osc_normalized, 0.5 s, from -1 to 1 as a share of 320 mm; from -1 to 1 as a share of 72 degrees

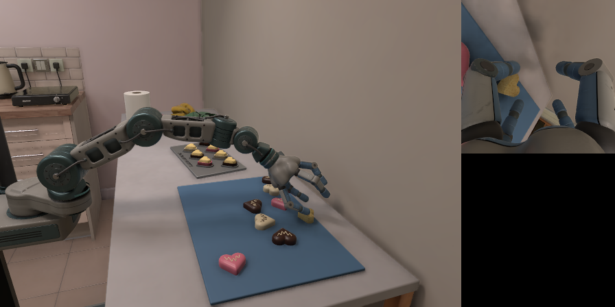R 878 -326 85, 69 -39 -61, 4 -82 56, 89, tips 0 -55 157, 54 0 157, 0 54 157, -54 0 157. Base. Camera 394 -1010 517, 29 89 -35, 95 -30 1

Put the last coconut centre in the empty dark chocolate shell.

[0.004, -0.029, -0.074, -0.009, -0.019, -0.028, -0.12, 0.000, 0.000, 0.000, 0.000, 0.000, 0.000, 0.000, 0.000, 0.000, 0.000, 0.000, 0.000, 0.000, 0.000, 0.000]
